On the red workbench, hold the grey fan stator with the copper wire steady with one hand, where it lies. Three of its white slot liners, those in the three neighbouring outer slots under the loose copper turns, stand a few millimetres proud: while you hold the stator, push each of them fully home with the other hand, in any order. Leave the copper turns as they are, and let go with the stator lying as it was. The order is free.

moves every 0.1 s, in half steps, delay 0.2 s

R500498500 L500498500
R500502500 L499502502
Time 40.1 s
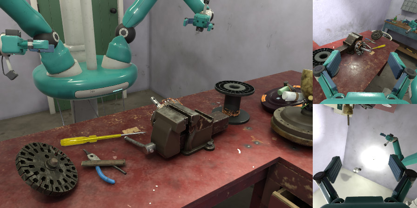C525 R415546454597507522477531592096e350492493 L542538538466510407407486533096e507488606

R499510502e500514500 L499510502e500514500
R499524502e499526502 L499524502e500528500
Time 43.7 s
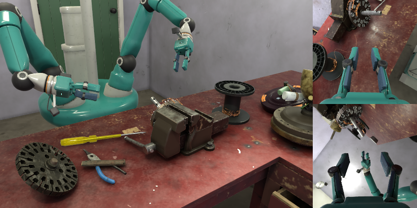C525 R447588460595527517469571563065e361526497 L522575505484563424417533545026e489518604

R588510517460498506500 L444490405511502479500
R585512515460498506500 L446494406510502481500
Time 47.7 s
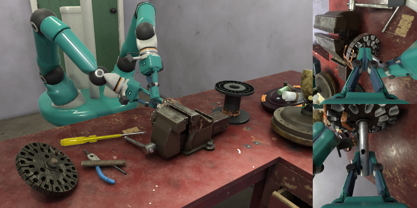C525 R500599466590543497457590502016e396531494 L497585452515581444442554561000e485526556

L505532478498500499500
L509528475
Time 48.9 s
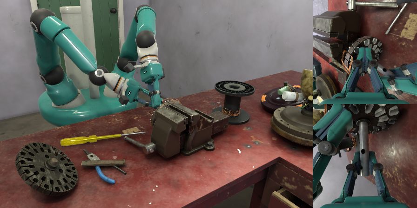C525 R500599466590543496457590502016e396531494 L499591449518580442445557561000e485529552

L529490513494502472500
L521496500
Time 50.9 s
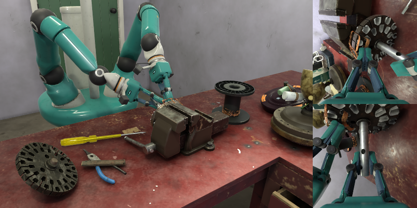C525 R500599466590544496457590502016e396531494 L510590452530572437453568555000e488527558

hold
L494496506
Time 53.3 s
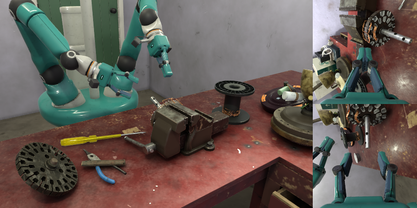C525 R476585467590543497457590503056e374521504 L508569464530571437453569555000e485520572

hold
hold
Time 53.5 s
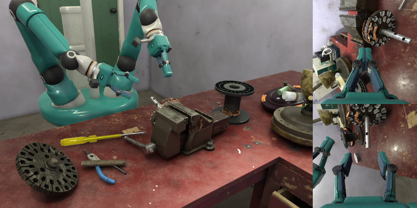C525 R476585467590543497457590503056e374521504 L508569464530571436453569555000e485520572

hold
hold
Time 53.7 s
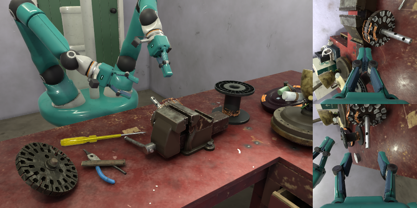C525 R476585467590543497457590503056e374521504 L508569464530571437453569555000e485520572

hold
hold
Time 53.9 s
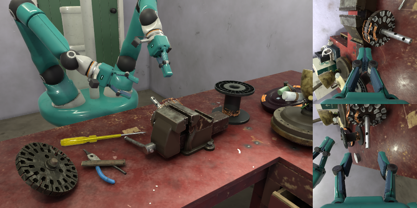C525 R476585467590543497457590503056e374521504 L508569464530571437453569555000e485520572

done
